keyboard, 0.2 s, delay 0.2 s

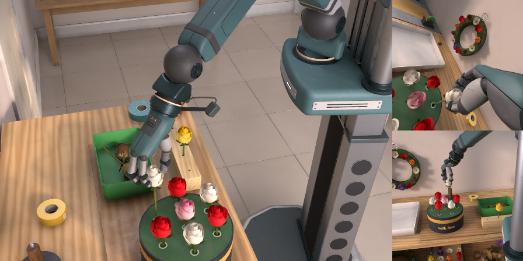R -80 693 735, 2 100 2, -67 3 -74, 32, tips 16 20 124, 21 67 125, 4 68 125. Camera 947, 1 62 79, 100 -1 0

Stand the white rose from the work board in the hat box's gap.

> d1 f13 s1 x15
